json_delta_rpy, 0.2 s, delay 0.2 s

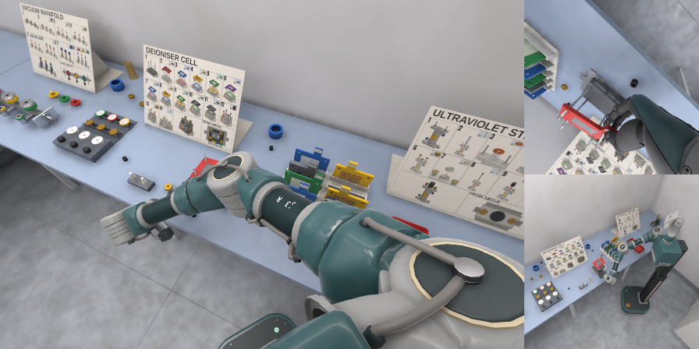R 566 -19 103, 62 -78 8, -4 -13 -99, 2, tips 13 37 124, 24 54 125, 5 53 125, -10 43 56, -22 42 51. Base. Head -27 55. Camera 119 -33 717, 51 -26 -82, -45 -89 0

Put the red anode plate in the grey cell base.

{"arm": {"position": {"x": 0.0, "y": -0.1, "z": -5.2}, "grip": 0.00, "index": {"index_x": 1.0, "index_y": 2.6, "index_z": 1.4}}}
